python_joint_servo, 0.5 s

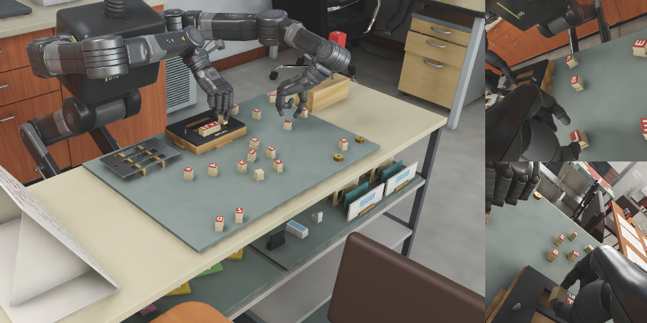R joints 123 5 -95 111 63 -93 106, 477 80 81, 13 0 -99, 99 0 13, 6, tips 15 31 124, 16 60 125, 7 45 62, -10 42 56, -22 42 51. L joints 114 33 -98 52 129 -114 -121, 565 264 63, -1 -1 -100, 84 54 -1, 15, tips 15 -26 124, 15 -68 125, 6 -43 74, -10 -40 66, -21 -39 59. Torso joints 124. Base. Camera 1498 -897 793, -59 62 -52, 70 71 4
right.servo_j([2.147, 0.088, -1.655, 1.934, 1.092, -1.624, 1.858])
right.gripper.move(0.006)
right.move_thumb(0.015, 0.031, 0.124)
right.move_index(0.016, 0.060, 0.125)
right.move_middle(0.007, 0.045, 0.062)
right.move_ring(-0.010, 0.042, 0.056)
right.move_little(-0.022, 0.042, 0.051)
left.servo_j([1.985, 0.582, -1.708, 0.910, 2.256, -1.985, -2.118])
left.gripper.move(0.015)
left.move_thumb(0.015, -0.026, 0.124)
left.move_index(0.015, -0.068, 0.125)
left.move_middle(0.006, -0.043, 0.074)
left.move_ring(-0.010, -0.040, 0.066)
left.move_little(-0.021, -0.039, 0.059)
torso.move(0.124)
base.move(0.000, 0.000, 0.000)

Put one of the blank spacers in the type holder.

right.servo_j([2.144, 0.088, -1.662, 1.940, 1.079, -1.620, 1.858])
right.gripper.move(0.000)
right.move_thumb(0.016, 0.046, 0.119)
right.move_index(0.018, 0.046, 0.120)
right.move_ring(-0.011, 0.042, 0.057)
right.move_little(-0.021, 0.041, 0.052)
left.servo_j([1.988, 0.578, -1.711, 0.910, 2.251, -1.986, -2.115])
left.gripper.move(0.014)
left.move_index(0.015, -0.067, 0.125)
